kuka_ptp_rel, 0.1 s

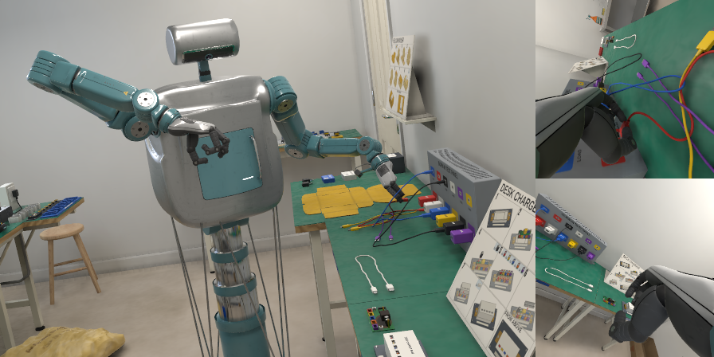R joints -23 130 27 133 77 -14 43, 424 -150 1171, 18 19 -97, 68 68 26, 18, tips 17 24 106, 17 70 108, 7 44 74. L joints -41 24 45 114 69 -47 -76, 249 533 877, 27 41 -87, -85 52 -2, 4, tips 17 -33 106, 19 -60 108, 6 -45 63. Torso joints 379. Base. Camera 1900 -671 1424, -90 40 -20, 43 89 -15

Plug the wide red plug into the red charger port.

R: PTP_REL {A1 -0.09, A2 0.06, A3 0.10, A4 -0.04, A5 -0.06, A6 -0.03, A7 0.11}
R: GRIP(18.3)
L: PTP_REL {A1 1.69, A2 0.23, A3 -0.96, A4 -0.73, A5 -2.13, A6 0.12, A7 1.82}
L: GRIP(0.0)
